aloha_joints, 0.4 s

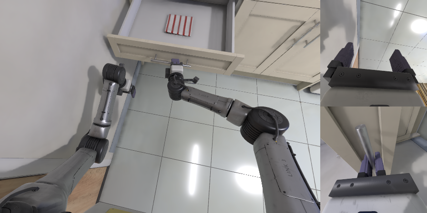R joints 64 13 -95 79 -18 -59 13, 670 25 651, 96 17 -21, -21 0 -98, 12. L joints 21 9 -5 94 11 -115 6, 509 264 548, 0 0 -100, 0 -100 0, 94. Torso joints 90. Base. Camera 214 10 1212, 35 7 -93, 19 -98 0
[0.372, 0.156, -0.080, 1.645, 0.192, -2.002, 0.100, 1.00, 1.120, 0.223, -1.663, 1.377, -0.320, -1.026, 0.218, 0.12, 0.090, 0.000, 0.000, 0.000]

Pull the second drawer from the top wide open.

[0.380, 0.158, -0.080, 1.637, 0.193, -2.000, 0.098, 1.00, 1.122, 0.216, -1.662, 1.371, -0.317, -1.024, 0.215, 0.00, 0.090, -0.055, 0.000, 0.001]
